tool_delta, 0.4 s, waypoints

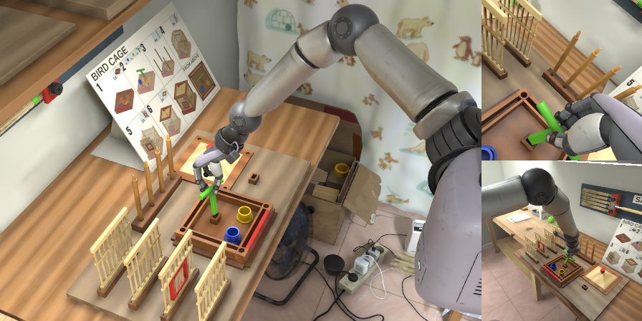R -64 906 906, 11 95 -28, -93 19 31, 3, tips 13 31 105, 20 47 105, 5 46 106, -8 30 54. Base. Camera 1019, 0 67 74, 100 0 0

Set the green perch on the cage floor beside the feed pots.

R499499504498499491497t501512496i498495498m500494496r500500500 B500500500
